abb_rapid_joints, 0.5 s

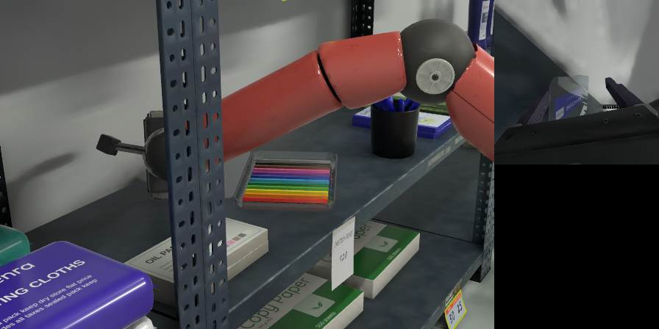R joints 54 44 -12 76 -76 57 26, 212 -698 87, -61 -73 -32, -24 -21 95, 104. Torso joints 106. Camera 1027 53 469, -77 -54 -34, -56 83 -2
MoveAbsJ [54.4,43.8,-12.3,75.5,-75.9,57.0,25.7], vmax, fine, tool0;
g_MoveTo 104.1;
Set_torso [106.1];

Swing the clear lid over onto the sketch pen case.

MoveAbsJ [49.6,38.1,-17.1,82.5,-79.3,60.6,47.2], vmax, fine, tool0;
g_MoveTo 80.1;
